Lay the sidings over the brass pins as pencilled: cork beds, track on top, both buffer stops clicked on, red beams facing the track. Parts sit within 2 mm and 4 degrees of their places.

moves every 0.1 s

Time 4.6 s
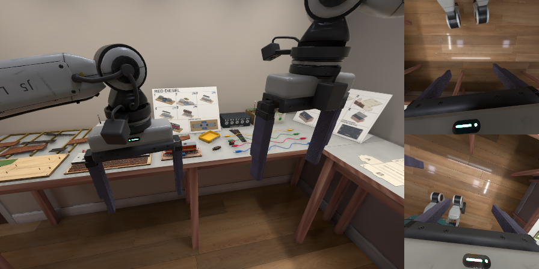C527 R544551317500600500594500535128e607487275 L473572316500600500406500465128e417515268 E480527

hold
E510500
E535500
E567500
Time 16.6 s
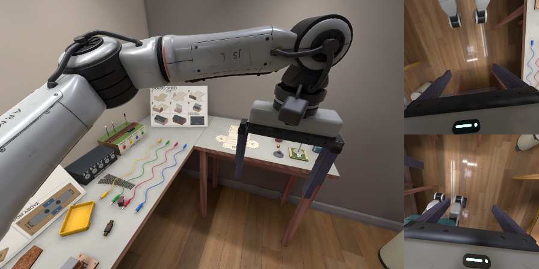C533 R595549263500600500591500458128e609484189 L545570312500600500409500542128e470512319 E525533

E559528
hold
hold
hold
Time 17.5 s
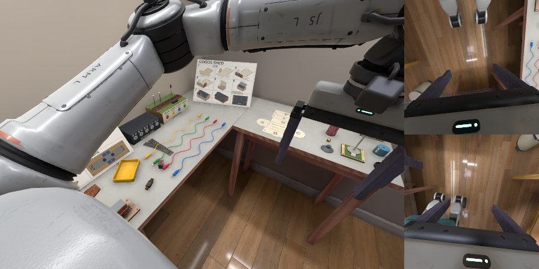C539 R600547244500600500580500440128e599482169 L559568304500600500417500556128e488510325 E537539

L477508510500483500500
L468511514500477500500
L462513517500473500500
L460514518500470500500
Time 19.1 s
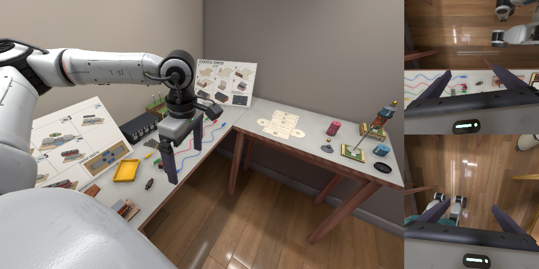C539 R600546244500600500580500440128e599482169 L490593333500600500461500408128e417525330 E537539

L458515517500470501500
L458515518500470501500
L458515518500470500500
L459515518501469500500
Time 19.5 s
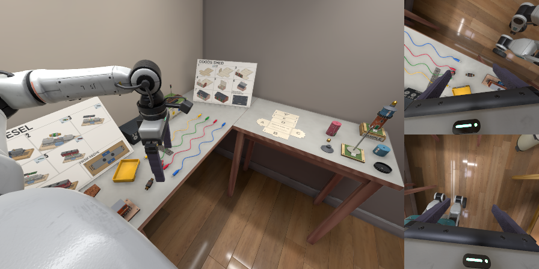C539 R600546244500600500580500440128e599482169 L471600341501600499507499400128e401534320 E537539

L459514518501469501500
L459514518500470501500
L458515517500470501500
L458515517500470501500
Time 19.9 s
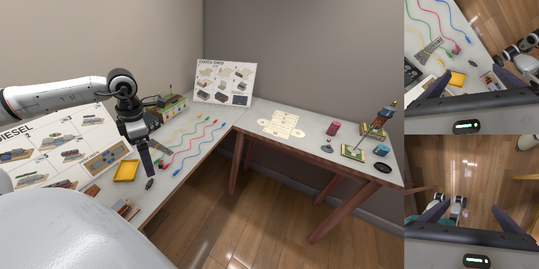C539 R600546244500600500580500440128e599482169 L453606348500600499552499414128e391540309 E537539

L459515518500470500500
L460514518501470500500e489510481
L461514517501471501500e492511485
L464513515500474501500
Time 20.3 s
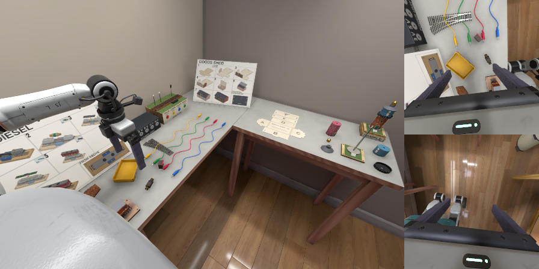C539 R600546244500600500580500440128e599482169 L435613356500600500584500445128e385544301 E537539

L473510512500481501500
L482506508501487501500
L492502504501494500500
hold
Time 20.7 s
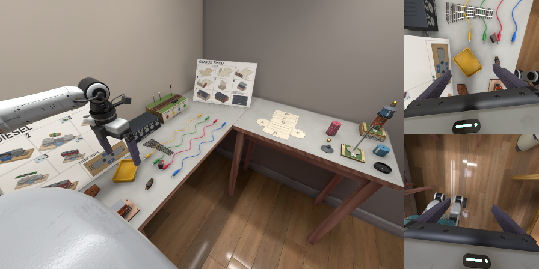C539 R600547244500600500580500440128e599482169 L429615359500600500592500460128e384545298 E537539

L500500500500500500500
hold
B499500500
B492500500
B480500502
B465500504
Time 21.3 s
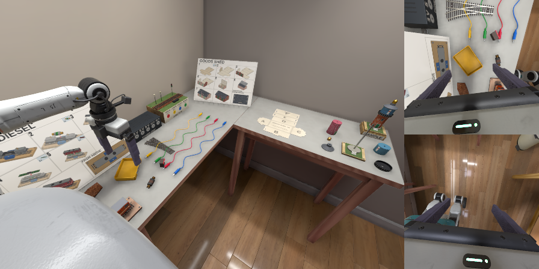C539 R600547244500600500580500440128e598482169 L429615358500600500592500460128e383545298 E537539

B453500505
B445500506
B441499506
B442499506
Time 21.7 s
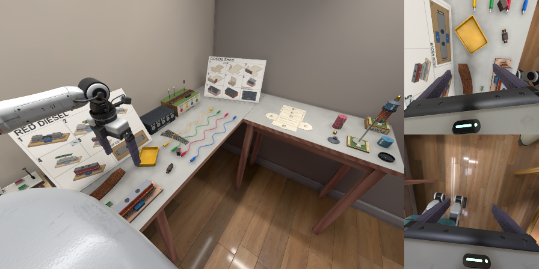C539 R600547244500600500580500440128e599482169 L429615358500600500592500460128e384545298 E537539

B446500506
B454500505
B464500504
B478500503
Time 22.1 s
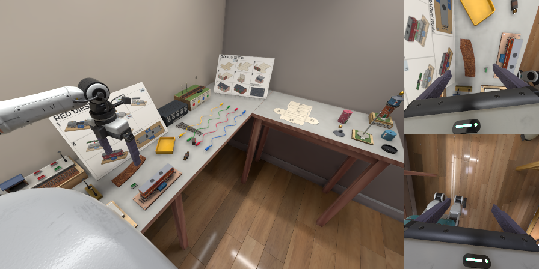C539 R600546244501600500580500440128e599482169 L429615359500600500592500460128e384545299 E537539

hold
hold
hold
hold
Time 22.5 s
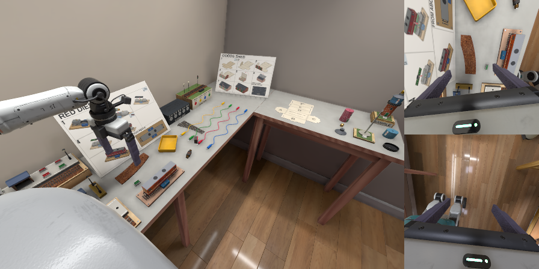C539 R600547244500600500580500440128e598482169 L429615358500600500592500460128e384545298 E537539

hold
hold
L500501501500500500460
L502505505500499500460
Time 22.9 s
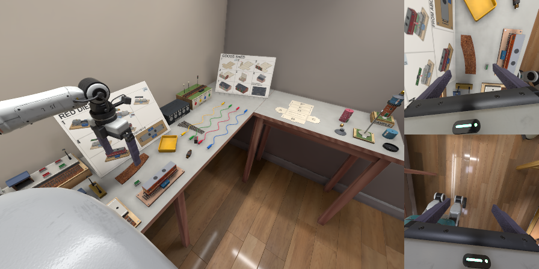C539 R600547244500600500580500440128e599482169 L429615359500600500592500460128e384545298 E537539

L504510511500499500460
L506518519500498500500
L507524524500497500460
L506529521501497500469
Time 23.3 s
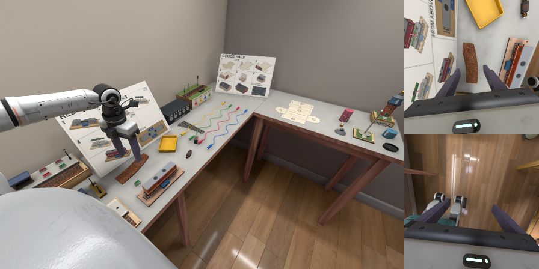C539 R600547244500600500580500440128e599482169 L431624367500600499593500463061e388542306 E537539

L505530514
L502525506
L501517502500500500500
L500508500
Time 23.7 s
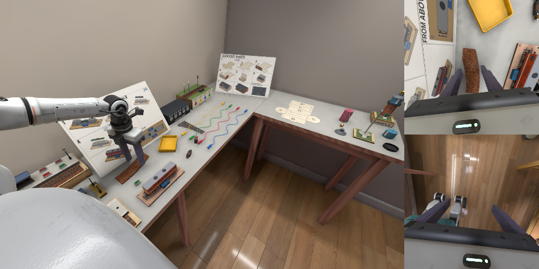C539 R600546244500600500580500440128e599482169 L432634370500600499593500464058e393540312 E537539

L500503500
hold
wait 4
L500499500
hold
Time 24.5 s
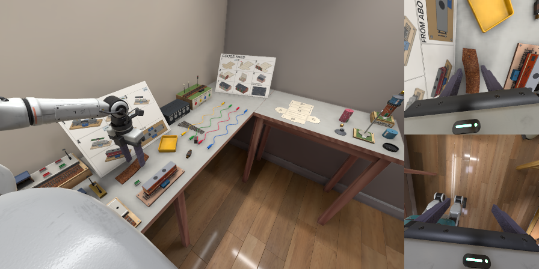C539 R600547244500600500580500440128e599482169 L432634370500600500593500464058e393540312 E537539

hold
hold
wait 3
L501506500
L502511501
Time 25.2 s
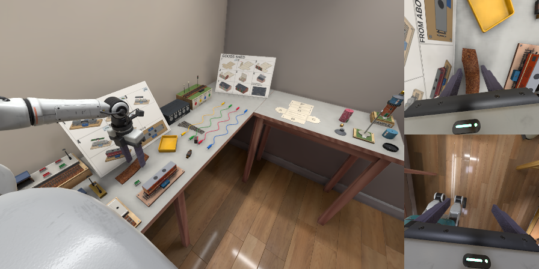C539 R600547244500600500580500440128e599482169 L433635370500600499593500464058e393540312 E537539

L501511501
L500509500
hold
hold
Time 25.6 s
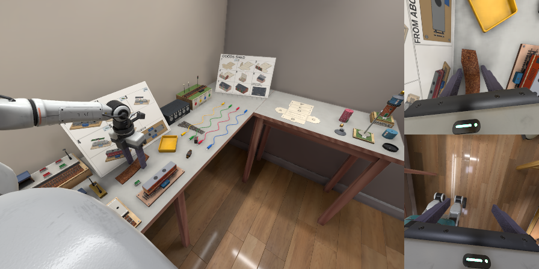C539 R600547244500600500580500440128e599482169 L433638370500600500593500464058e394540314 E537539

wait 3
L500501500500500500486
L500500500
L500499500
hold
hold
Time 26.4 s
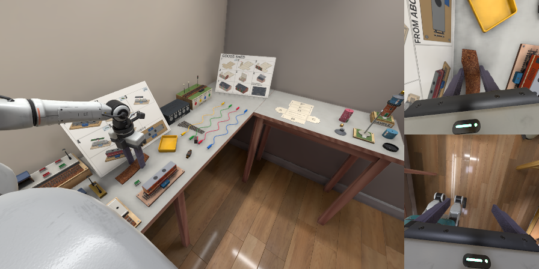C539 R600546244500600500580500440128e599482169 L433637370500600500593500464048e394540313 E537539

hold
hold
L500500500500500500495
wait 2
L500492500
L500481500
L501466500
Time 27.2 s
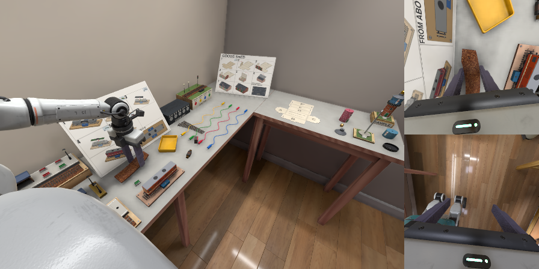C539 R600546244500600500580500440128e599482169 L433633370500600500593500464048e393540312 E537539

L501456499500502500500
L502458496499512500500
L505467492499523501500
L508482488499534501500
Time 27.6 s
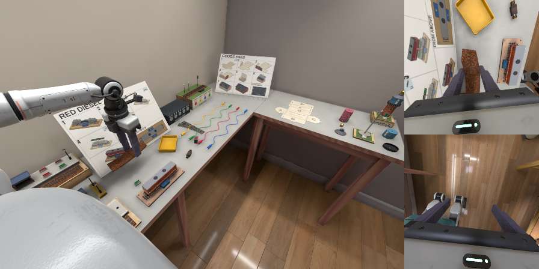C539 R600547244500600500580500440128e599482169 L434616368500600500585500448048e390541308 E537539

L509494486500542500500
L509500485500546500500
L510500485499547500500
L510501484499547500500
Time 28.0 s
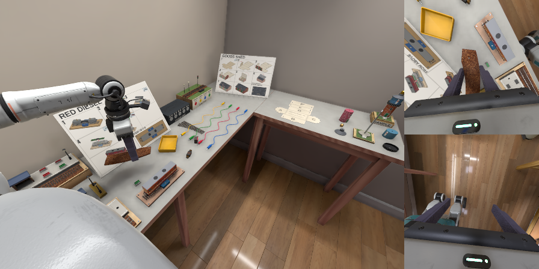C539 R600546244500600500580500440128e599482169 L438615362499600500534501406048e388541306 E537539

L510500484499547499500e498504495
L510500484499547500500e498504496
L510500485500547500500e498502497
L510501485499547500500e498501497
